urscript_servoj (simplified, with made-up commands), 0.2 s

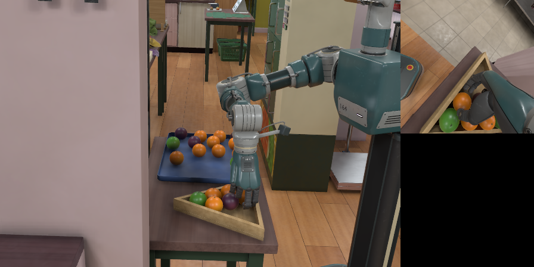R joints 73 14 -79 91 74 -88 0, 467 80 812, -13 -46 -88, 22 85 -48, 44, tips 15 17 125, 24 77 126, 6 77 125, -10 40 66, -21 39 59. Torso joints 596. Camera 973 1044 1419, -33 -87 -37, -94 34 3
servoj([1.2742, 0.2373, -1.3830, 1.5964, 1.2881, -1.5407, 0.0051])
rq_move(137)
set_thumb([0.015, 0.017, 0.125])
set_index([0.024, 0.077, 0.126])
set_middle([0.006, 0.077, 0.125])
set_ring([-0.010, 0.040, 0.066])
set_little([-0.021, 0.039, 0.059])
set_torso([0.596])

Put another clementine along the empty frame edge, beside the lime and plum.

servoj([1.2761, 0.2480, -1.4016, 1.6030, 1.2910, -1.5219, 0.0069])
rq_move(138)
set_thumb([0.015, 0.019, 0.124])
set_index([0.024, 0.077, 0.125])
set_middle([0.007, 0.077, 0.125])
set_little([-0.021, 0.039, 0.060])
